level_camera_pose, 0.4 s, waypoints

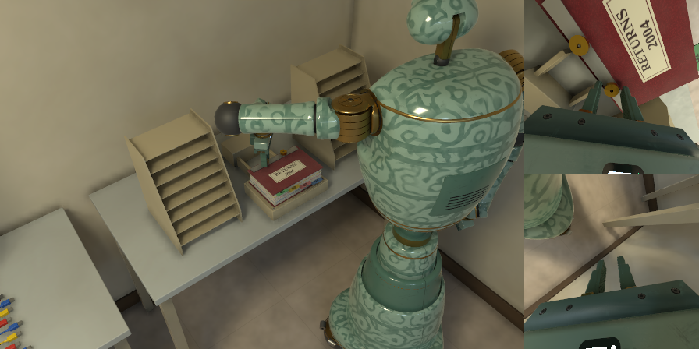R 635 1449 1233, -19 85 49, -30 -52 80, 22. L -57 1124 1266, 1 100 -1, -18 -1 -98, 34. Base. Camera 2041, -4 69 73, 100 6 0
R659862558481585549470448580022 L486781566501600499482499402034 B500500500

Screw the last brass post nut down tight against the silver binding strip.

L486781566500600500567500426034
